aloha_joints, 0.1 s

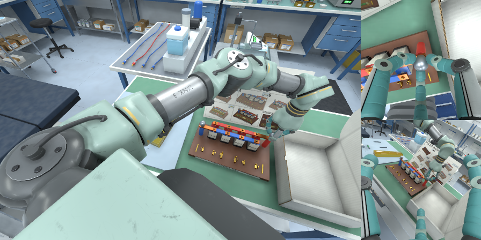R joints -13 32 58 140 -88 99 -144, 279 -277 332, 52 84 -12, 84 -53 -11, 142, tips 0 -82 147, 71 41 147, -71 41 147. L joints 90 -5 -112 51 -102 87 -30, 591 -40 108, 0 0 -100, 52 -85 0, 20, tips 0 18 146, 16 -8 146, -16 -10 146. Torso joints 456. Base. Head 39 51. Camera 85 45 636, 49 39 -78, 62 -78 0
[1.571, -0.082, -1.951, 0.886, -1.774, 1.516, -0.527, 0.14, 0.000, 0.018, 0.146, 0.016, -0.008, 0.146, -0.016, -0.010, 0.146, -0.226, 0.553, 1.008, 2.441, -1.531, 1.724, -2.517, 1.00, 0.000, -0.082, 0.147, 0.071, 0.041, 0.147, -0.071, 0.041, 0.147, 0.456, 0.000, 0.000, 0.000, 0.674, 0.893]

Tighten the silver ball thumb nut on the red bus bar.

[1.581, -0.084, -1.973, 0.889, -1.744, 1.499, -1.107, 0.04, 0.000, 0.005, 0.140, -0.001, 0.001, 0.137, 0.001, -0.001, 0.137, -0.226, 0.552, 1.009, 2.442, -1.531, 1.724, -2.517, 1.00, 0.000, -0.082, 0.147, 0.071, 0.041, 0.147, -0.071, 0.041, 0.147, 0.456, 0.000, 0.000, 0.000, 0.673, 0.892]
